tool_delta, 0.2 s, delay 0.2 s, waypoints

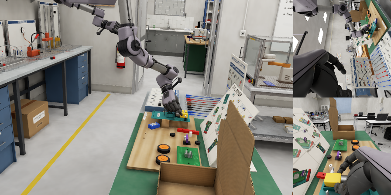R 208 497 1276, 56 80 -22, -31 -4 -95, 9, tips 15 30 124, 22 63 125, 5 46 62, -12 43 56, -28 40 51. L -174 167 1969, 86 50 12, -30 30 91, 23, tips 15 -20 124, 23 -73 126, 5 -43 74, -11 -40 66, -27 -37 59. Base. Camera 597, 2 31 95, 100 -6 0

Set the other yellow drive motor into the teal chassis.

R501502501512497507491t503514496i499486495m500500500r500500500l500500500 L500500500500500500499t500500500i501500500m500500500r500500500l500500500 B500500500
